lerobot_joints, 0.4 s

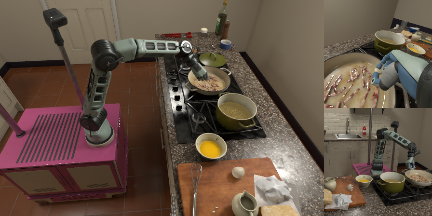R joints 18 16 38 92 -57 55 120, 945 -20 124, 47 18 -86, 36 -93 0, 5, tips 15 26 90, 15 50 92, 5 36 58, -8 34 51, -18 34 46. Camera 613 -931 825, 6 70 -71, 100 -8 0
{"j1.pos": 18.5, "j2.pos": 15.9, "j3.pos": 37.6, "j4.pos": 91.8, "j5.pos": -56.5, "j6.pos": 55.4, "j7.pos": 120.1, "grip.pos": 6, "thumb_x.pos": 15.1, "thumb_y.pos": 25.9, "thumb_z.pos": 90.3, "index_x.pos": 15.0, "index_y.pos": 50.1, "index_z.pos": 91.8, "middle_x.pos": 5.4, "middle_y.pos": 36.4, "middle_z.pos": 57.5, "ring_x.pos": -8.2, "ring_y.pos": 34.5, "ring_z.pos": 51.1, "little_x.pos": -18.1, "little_y.pos": 34.0, "little_z.pos": 46.1}

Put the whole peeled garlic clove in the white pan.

{"j1.pos": 14.9, "j2.pos": 23.2, "j3.pos": 38.9, "j4.pos": 89.3, "j5.pos": -60.6, "j6.pos": 55.8, "j7.pos": 118.0, "grip.pos": 2, "thumb_x.pos": 14.7, "thumb_y.pos": 27.8, "thumb_z.pos": 89.1, "index_x.pos": 14.9, "index_y.pos": 48.0, "index_z.pos": 90.8, "middle_x.pos": 5.4, "middle_y.pos": 36.4, "middle_z.pos": 57.9, "ring_x.pos": -8.3, "ring_y.pos": 34.0, "ring_z.pos": 51.5, "little_x.pos": -17.8, "little_y.pos": 34.1, "little_z.pos": 46.1}
